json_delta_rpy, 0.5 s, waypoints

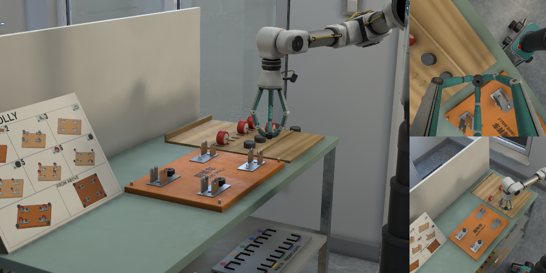R 425 -309 86, 0 0 -100, -10 99 0, 24, tips 0 -18 198, 17 9 199, -15 9 199. Base. Camera 143 1662 636, 23 -93 -27, -97 -24 0

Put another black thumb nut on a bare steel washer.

{"arm": {"position": {"x": 20.6, "y": 83.9, "z": 14.3}, "rotation": {"roll": 0.1, "pitch": -0.3, "yaw": 64.4}, "grip": 0.05, "thumb": {"thumb_x": 0.0, "thumb_y": 8.7, "thumb_z": -2.7}, "index": {"index_x": -12.4, "index_y": -7.2, "index_z": -4.6}, "middle": {"middle_x": 12.2, "middle_y": -7.2, "middle_z": -4.6}}}
